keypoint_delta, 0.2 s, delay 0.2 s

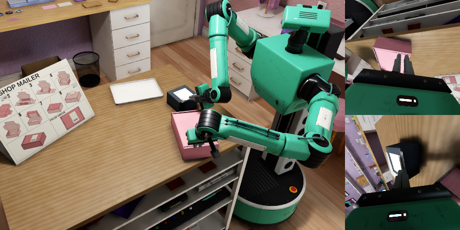R 126 907 1218, -53 56 64, 33 83 -46, 0. L 126 863 856, -8 91 42, -98 1 -21, 10. Base. Camera 1864, 2 64 77, 100 -3 0

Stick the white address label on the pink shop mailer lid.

R496478505502504499499497503 L500500500495500499504500501 B500500500
